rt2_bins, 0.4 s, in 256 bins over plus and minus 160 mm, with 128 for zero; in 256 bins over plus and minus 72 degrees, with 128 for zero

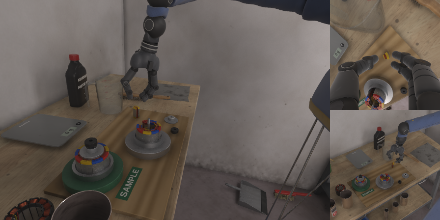R 776 -100 113, 22 3 -98, -70 -69 -18, 34, tips 0 -29 177, 15 28 178, -15 27 178. Camera 494 572 399, 21 -88 -43, -96 -27 7

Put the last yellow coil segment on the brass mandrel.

0 129 128 124 125 148 106 198 128 128 128 128 128 128 128 128 128
